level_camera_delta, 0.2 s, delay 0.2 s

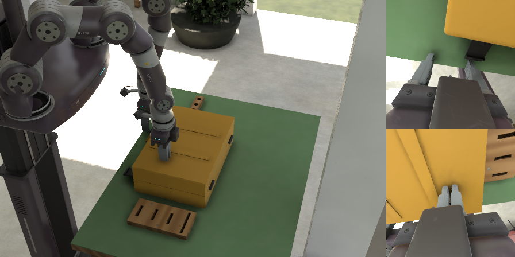R -91 1053 1136, 0 100 0, -32 0 -95, 8. L -164 1157 1430, 0 100 0, -32 0 -95, 69. Base. Camera 1177, 0 64 77, 100 0 0

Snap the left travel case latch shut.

R500509499500500500501 L508502498500500500500 B500500500
